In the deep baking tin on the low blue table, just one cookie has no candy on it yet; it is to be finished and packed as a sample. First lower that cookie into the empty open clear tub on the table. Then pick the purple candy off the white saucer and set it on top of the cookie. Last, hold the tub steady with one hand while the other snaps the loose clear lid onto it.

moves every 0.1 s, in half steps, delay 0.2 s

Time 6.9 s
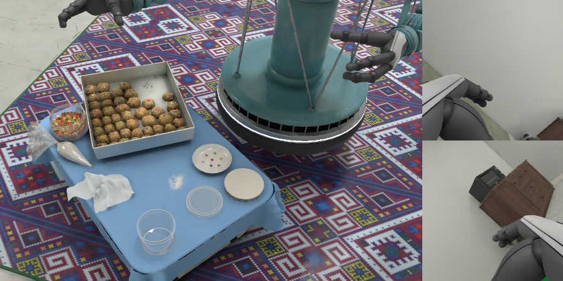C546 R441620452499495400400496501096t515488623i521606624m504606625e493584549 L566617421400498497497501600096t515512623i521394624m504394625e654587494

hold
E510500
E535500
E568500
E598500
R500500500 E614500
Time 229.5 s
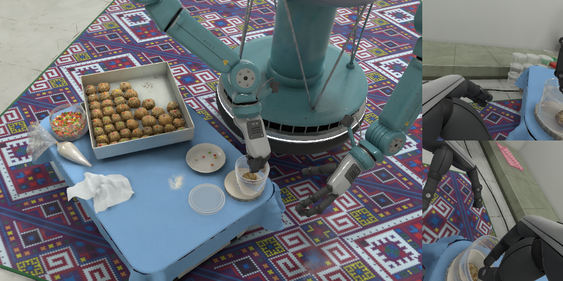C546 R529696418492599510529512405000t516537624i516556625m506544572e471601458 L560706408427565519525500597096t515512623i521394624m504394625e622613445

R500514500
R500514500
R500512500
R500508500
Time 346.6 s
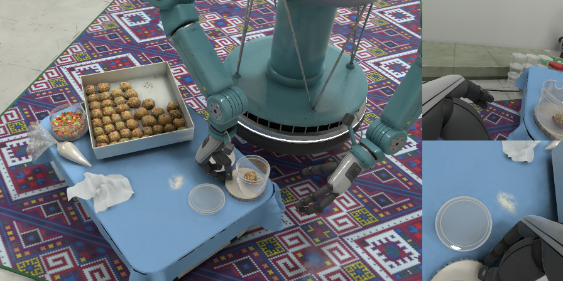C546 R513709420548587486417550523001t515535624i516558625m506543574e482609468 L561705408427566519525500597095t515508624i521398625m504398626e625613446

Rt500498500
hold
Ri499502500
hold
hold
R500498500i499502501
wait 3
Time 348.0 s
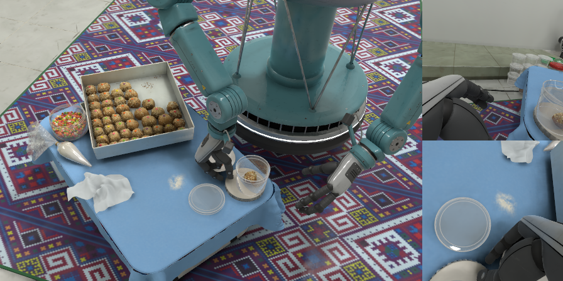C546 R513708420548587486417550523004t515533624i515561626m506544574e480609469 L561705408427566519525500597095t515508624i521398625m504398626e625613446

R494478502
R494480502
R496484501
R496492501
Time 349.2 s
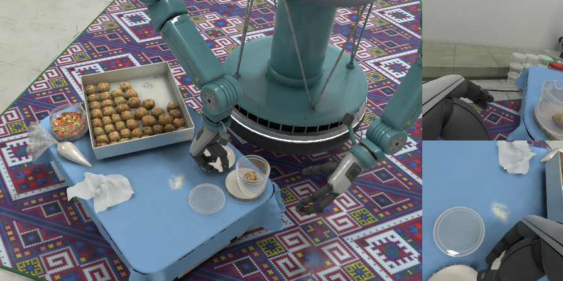C546 R510702420549587490415550516004t515533624i515561625m506544574e474607470 L561705408427566519525500597095t515508624i521398625m504398626e625613446

R477496482500464500500
R476496481500462500500
R479498481500462500500
R479496481500464500500
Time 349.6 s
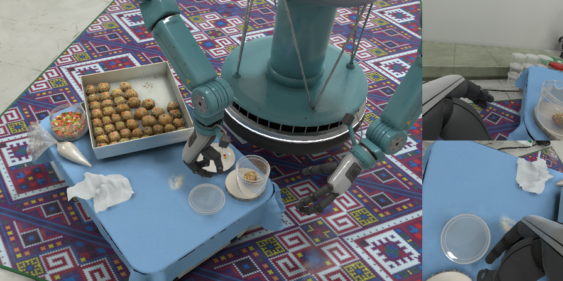C546 R505702417550587503414550494004t515533624i515561625m506544574e471605466 L561705408427566519525500597095t515508624i521398625m504398626e625613446

R480496483500464500500
R479496481500464500500
R480496480500462500500e488484477
R479496481500462500500
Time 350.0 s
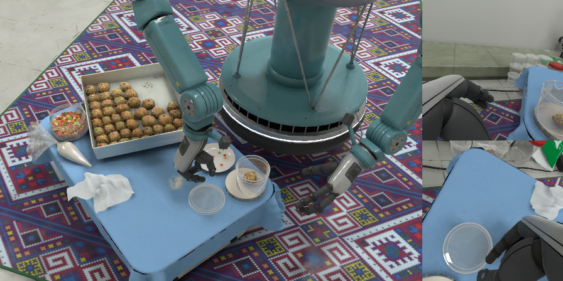C546 R501701413547587516418550472004t515533624i515561625m506544574e469603463 L561705408427566519525500597095t515508624i521398625m504398626e625613446

R481496481500464500500
R483498483500466500500
R484498485500468500500
R486498488500476500500
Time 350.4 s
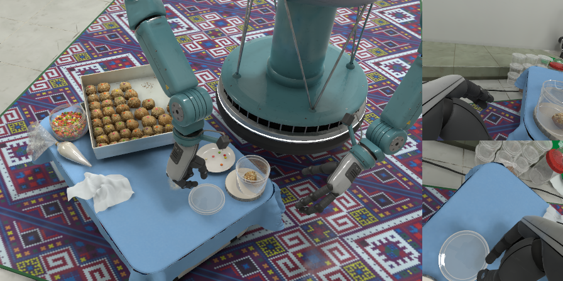C546 R496700410541587529429550451004t515533624i515561625m506544574e467600459 L560705408427566519525500597095t515508624i521398625m504398626e625613446

R491498491500484500500
hold
hold
hold
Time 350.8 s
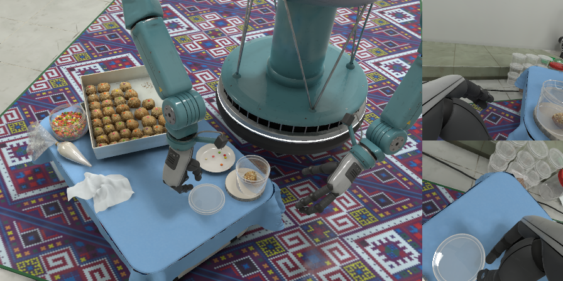C546 R494700408537587534436550442004t515533624i515561625m506544574e467599457 L561705408427566519525500597095t515508624i521398625m504398626e625613446

R500500500500506500500
R499500498500510500500
R498502494500518500500
R497504492500526500500
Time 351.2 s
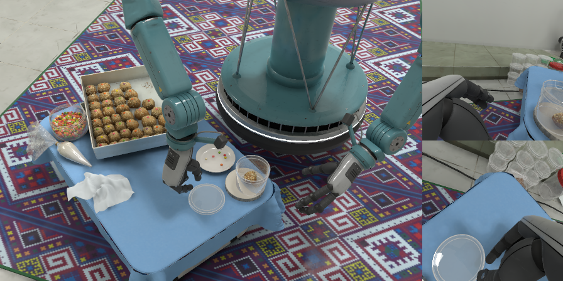C546 R494700408538587532434550444004t515533624i515561625m506544574e467599457 L561705408427566519525500597095t515508624i521398625m504398626e626613446

R496504491500532500500
R496504491500536500500
R497504490500536500500
R499504491500536500500
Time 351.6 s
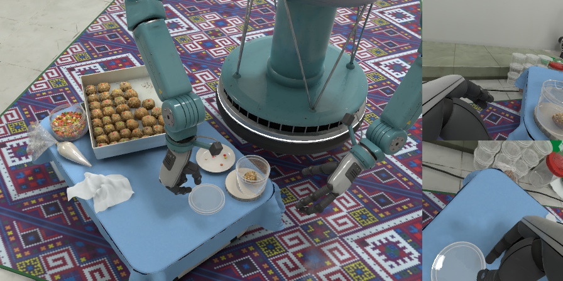C546 R494701406545586523423550460004t515533624i515561625m506544574e470600457 L561705408427566519525500597095t515508624i521398625m504398626e625613446

R496504491500536500500e512500493
R496504491500536500500e511500492
R497504490498536501500
R499504491498536501500
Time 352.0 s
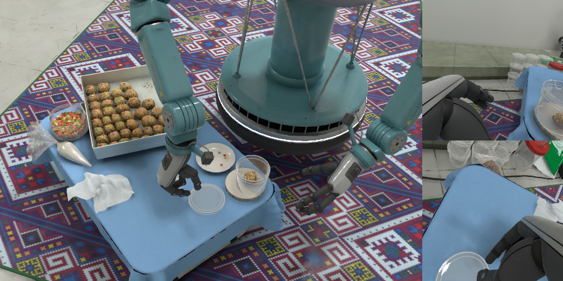C546 R493702403549586511416550482004t515533624i515561625m506544574e472600456 L561705408427566519525500597095t515508624i521398625m504398626e625613446

R499504491500536500500
R499504491500536500500
R497506490501536502500
R499504491500534500500
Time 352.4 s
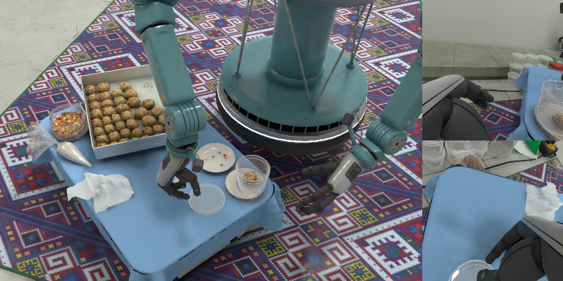C546 R493702401550586497414550505004t515533624i515561625m506544574e476601455 L561705408427566519525500597095t515508624i521398625m504398626e625613446

R499504491500532500500
R500504493500530500500
R500502493500524500500
R499502496500514500500
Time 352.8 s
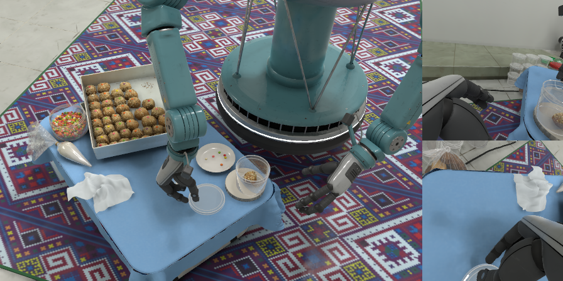C546 R492703398548587485417550525004t515533624i515561625m506544574e480602453 L561705408427566519525500597095t515508624i521398625m504398626e625613446

R500500497500506500500
hold
hold
hold
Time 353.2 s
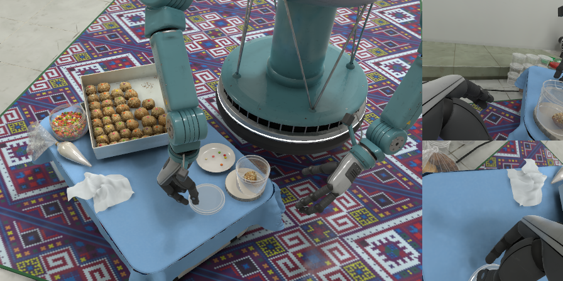C546 R492703397547586482419550531004t515533624i515561625m506544574e481602453 L561705408427566519525500597095t515508624i521398625m504398626e625613446

L498500507500506500500
L495498516500512500500
L494496529500522500500
L490496540500530500500
L487496544500532500500
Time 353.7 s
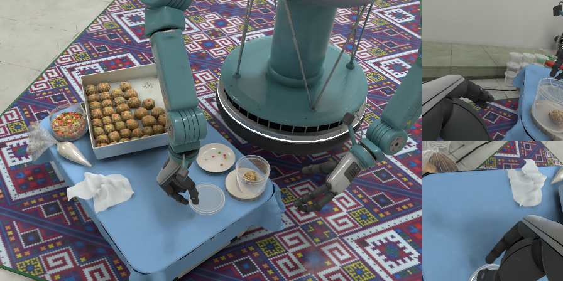C546 R492703398547586482419550531004t515533624i515561625m506544574e481602453 L560705411428566523531500595095t515508624i521398625m504398626e627612445

L489496545500532500500
L493496535500526500500
L495498524501518502500
hold
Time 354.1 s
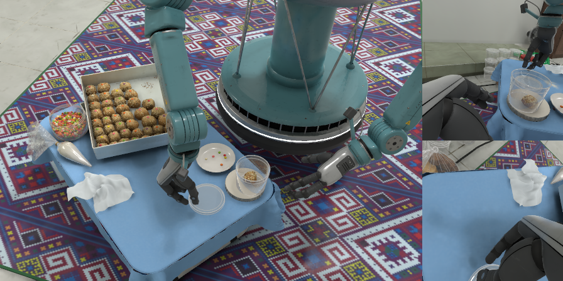C546 R492703398547586482419550531004t515533624i515561625m506544574e481602453 L558704420436566539551500586095t515508624i521398625m504398626e628611441

L498500504
hold
L500500500
hold
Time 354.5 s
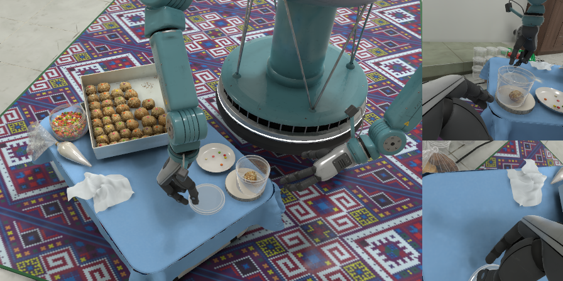C546 R492703398547586482419550531004t515533624i515561625m506544574e481602453 L557704423437565542556500583095t515508624i521398625m504398626e628611441

R500498503500496503500 L501500494500496500500
R500496507499492506500 L503500488500492500500
R501494514500484510500 L505502479500486500500
R501492519501476512500 L507504472499480498500
R502490523501470514500e472500516 L507504465499474498500
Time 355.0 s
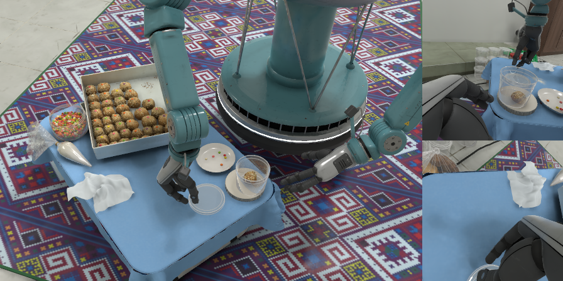C546 R492703399545588484417548527004t515533624i515561625m506544574e479602455 L558704421436565540553500585095t515508624i521398625m504398626e627611441

R504488526499468516500e472498516 L509502461500472500500
R503488528500466517500e475498516 L510502463500472500500
R503488528500466517500 L509504469500476500500
R503490528500466517500 L506504478500482500500
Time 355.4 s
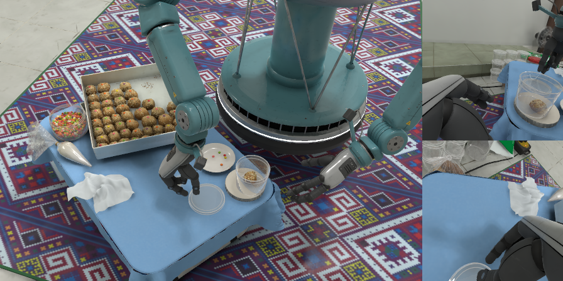C546 R492701404538592493408538508004t515533624i515561625m506544574e473602458 L559704413430566527536500593095t515508624i521398625m504398626e627612444

R503490528500466517500 L503500483498488501500
R503488528500466517500
R503488528499468516500 L500500497
R502490526501470514500
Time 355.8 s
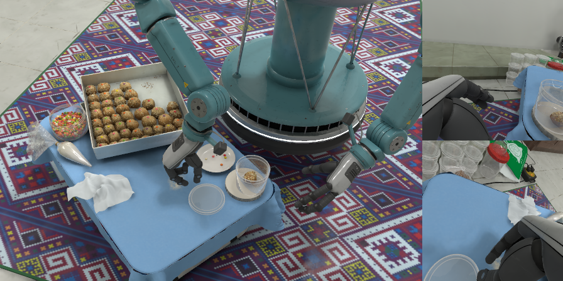C546 R492699410526597501405526484004t515533624i515561625m506544574e469602462 L560705408427565519525500597095t515508624i521398625m504398626e625613446

R502492523501474514500 L500500500
R503494518500480510500
R503496510500486507500
R501498504e496496495
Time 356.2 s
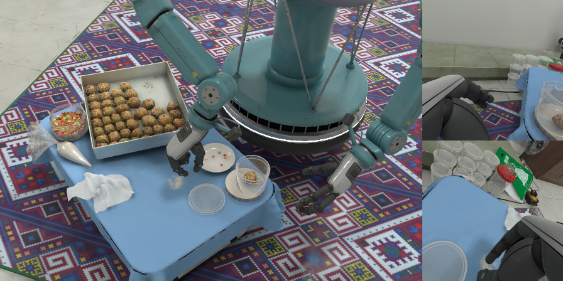C546 R493697416515599505408516465004t515533624i515561625m506544574e467602464 L561705408427565519525500597095t515508624i521398625m504398626e625613446

hold
hold
hold
Rt500498500i500502501
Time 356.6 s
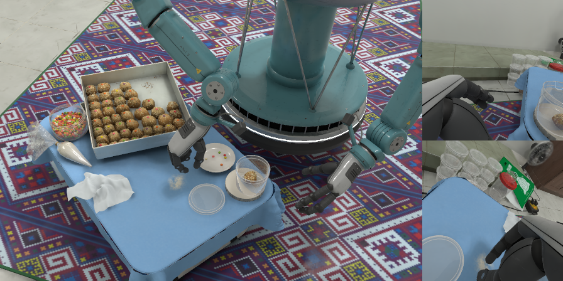C546 R493696417513599506409514461004t515533624i515561625m506544574e466602463 L560705408427565519525500597095t515508624i521398625m504398626e625613446

Rt500489502i499513503
Rt500473502i499529502
Rt500462500i499538499
Rt500465497i501532496
Rt500477496
Ri501507498
